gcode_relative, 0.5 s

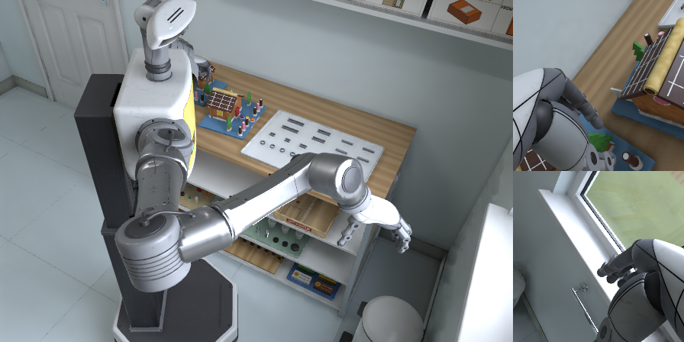R 543 -443 496, 0 0 -100, 100 0 0, 104, tips 9 -10 133, 25 112 135, 7 113 135, -11 113 131. L 98 749 125, 3 2 -100, -87 -50 -3, 18, tips 15 -27 134, 16 -75 136, 7 -46 79, -11 -43 71. Base. Camera 251 -1039 1265, 5 72 -69, 100 -3 4

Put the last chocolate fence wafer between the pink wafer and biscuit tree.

T1 G91 G1 X-0.4 Y-0.1 Z0.1
T2 G91 G1 X39.3 Y-46.6 Z83.1 A-0.4 B0.2 C-0.4 S17.5
